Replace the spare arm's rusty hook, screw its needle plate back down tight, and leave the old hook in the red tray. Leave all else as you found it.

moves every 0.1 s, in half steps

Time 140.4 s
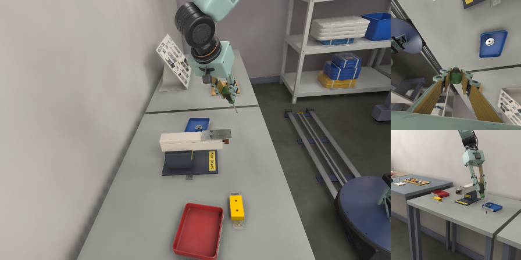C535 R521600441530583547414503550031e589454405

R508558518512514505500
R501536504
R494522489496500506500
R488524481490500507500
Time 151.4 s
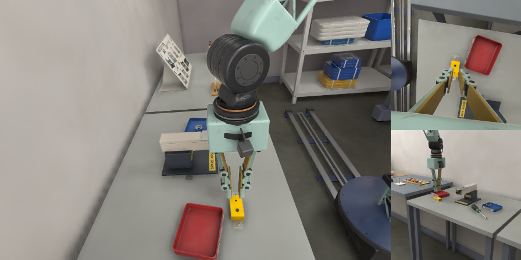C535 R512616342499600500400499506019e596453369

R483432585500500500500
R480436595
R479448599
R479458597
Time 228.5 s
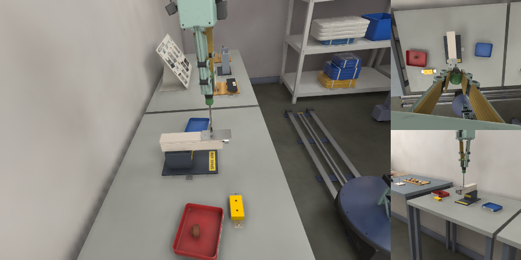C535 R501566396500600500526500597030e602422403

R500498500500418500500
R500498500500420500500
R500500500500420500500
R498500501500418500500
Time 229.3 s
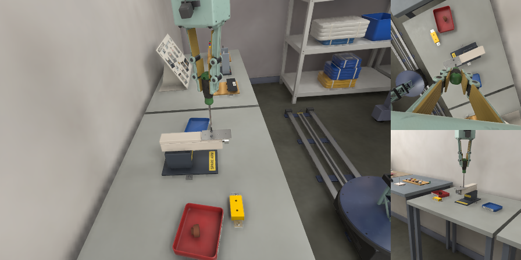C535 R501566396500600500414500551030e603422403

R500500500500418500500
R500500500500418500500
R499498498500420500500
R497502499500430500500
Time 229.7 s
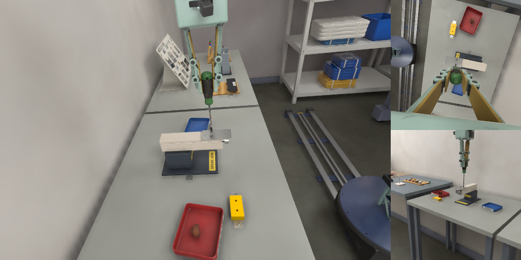C535 R501566395500600500400500492030e603422403

R500508500500460500500
R500512500500498500500
R500510500500540500500
R500510500500568500500
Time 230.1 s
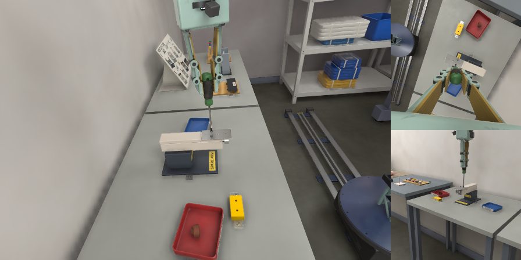C535 R501567395500600500401500487030e602422403

R501510502500580500500
R501510502500584500500
R500510500500584500500
R502510499500584500500
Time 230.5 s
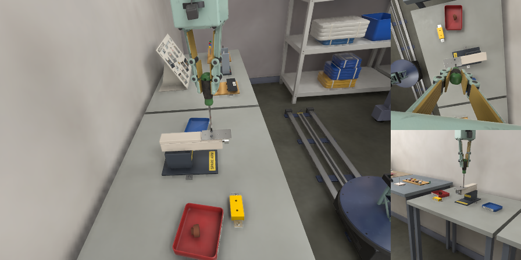C535 R501567396500600500408500538030e602422403

R502510499501584502500
R500510500500584500500
R500510500500584500500
R500510500500584500500
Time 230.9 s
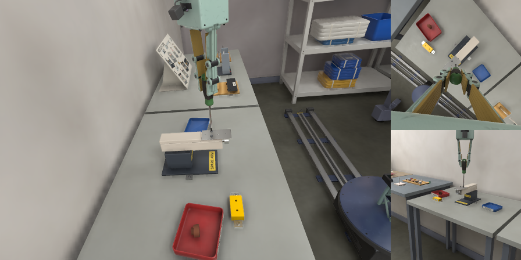C535 R501567395501600501446500584030e602422402

R502510499501582502500
R500510500500582500500
R500510500500584500500
R500510500500584500500
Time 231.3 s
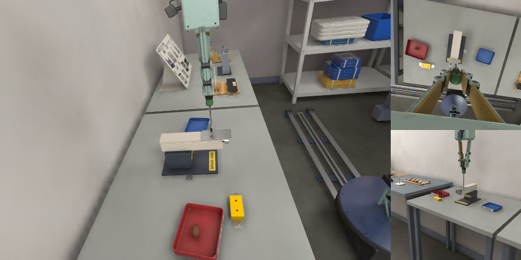C535 R501567395500600501504499600030e602422402

R500510500500584500500
R502510499501584502500
R502510499501584502500
R500510500500582500500
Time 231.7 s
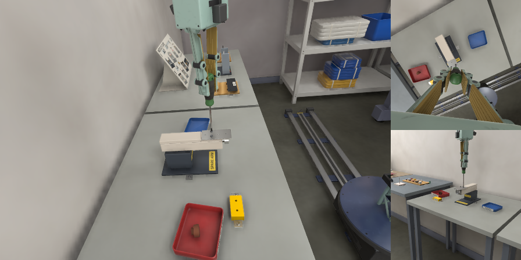C535 R501567395500600501567500574030e602422402

R498510501500584500500
R500510500498584501500
R500510500501582502500
R500510500500582500500
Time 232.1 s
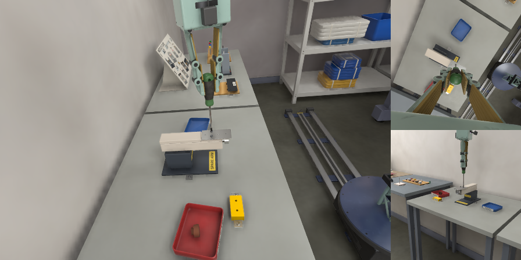C535 R501567395500600500597500523030e602422402

R500510500500584500500
R500510500501584502500
R500510500500584500500
R498510501500584500500
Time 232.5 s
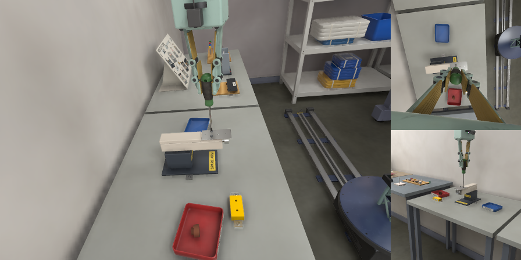C535 R501567395500600501593500463030e602422402

R501510502498584501500
R501510502500582500500
R500510500500582500500
R500510500500584500500
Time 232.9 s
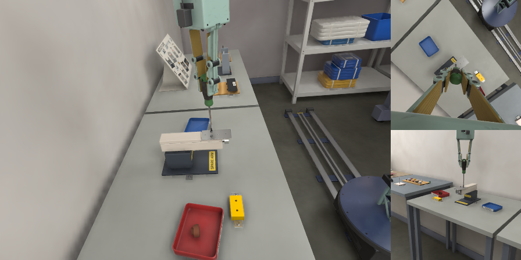C535 R501567395500600500554500416030e602422402

R500510500500568500500
R500510500500538500500
hold
hold
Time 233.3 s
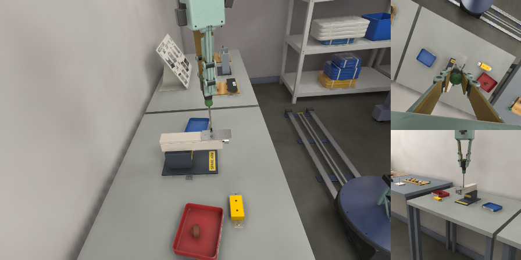C535 R501567395500600500526500403030e602422402

R500504500
R500496500500496500500
R500496500500466500500
R500496500500436500500
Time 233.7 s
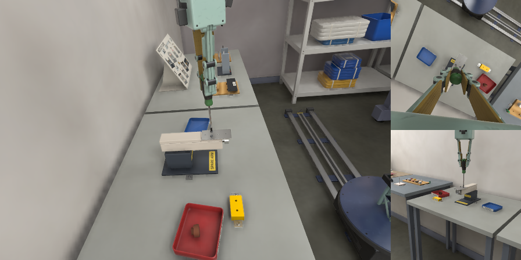C535 R501566395500600500536500407030e602422402

R500500500500422500500
R502500499500420500500
R501498502500418500500
R501498502499418498500
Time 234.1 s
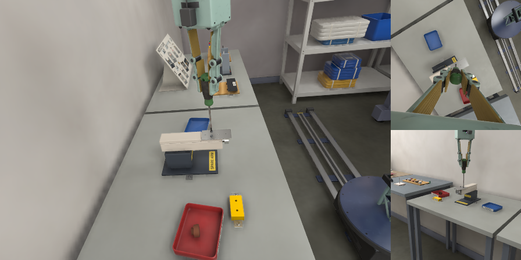C535 R501566395500600501582500443030e602422402

R501500502499418498500
R500500500500418500500
R500500500500420500500
R500498500500420500500
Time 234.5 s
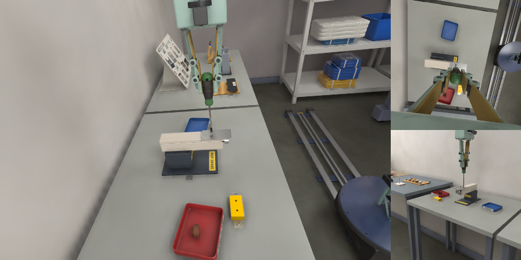C535 R501566395500600500600500501030e602422402

R500500500500418500500
R502500499500418500500
R500500500500420500500
R501498502500420500500
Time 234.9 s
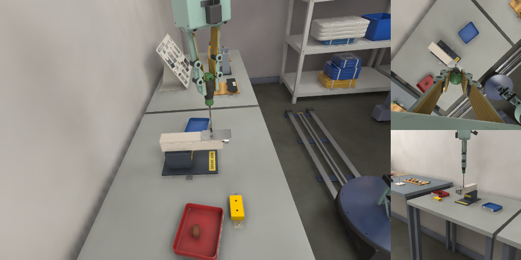C535 R501566395500600500581500558030e603422402

R501498502500418500500
R501500502500418500500
R500500500499418498500
R500500500499420498500
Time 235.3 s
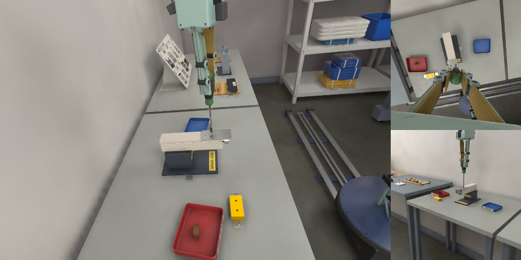C535 R501566396500600500540500592030e602422403

R500500500500420500500
R498500501500418500500
R498500501500420500500
R498500501500420500500
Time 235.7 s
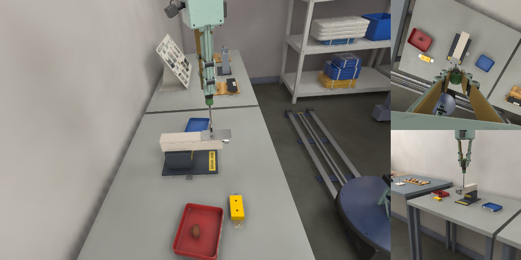C535 R501566396501600500473500596030e602422403

R500498500500418500500
R500498500500418500500
R500500500500420500500
R500500500500420500500
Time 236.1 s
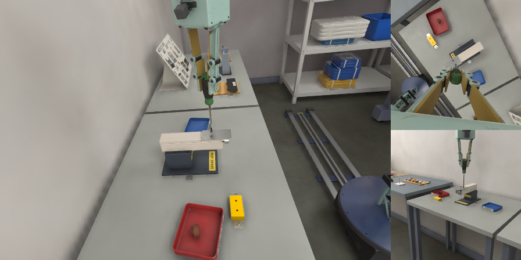C535 R501566396500600500423500563030e602422403

R499500498500418500500
R497498499500418500500
R498500501500418500500
R500500500500420500500
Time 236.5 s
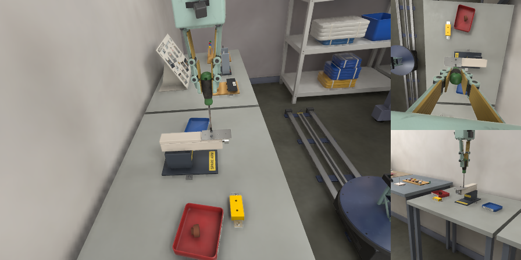C535 R501566395500600501400500507030e602422402

R500502500500430500500
R500508500500460500500
R500512500500498500500
R500510500500540500500
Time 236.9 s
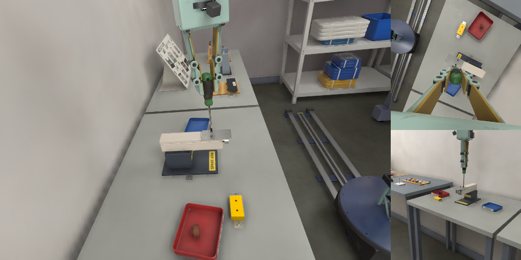C535 R501567395500600500403501475030e602423403

R500510500501570502500
R500510500501580502500
R501510502501582502500
R501510502500584500500
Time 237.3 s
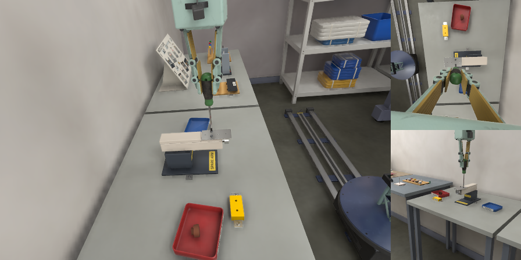C535 R501567395500600501403500523030e602422402

R501510502500584500500
R500510500501584502500
R502510499501584502500
R500510500500584500500
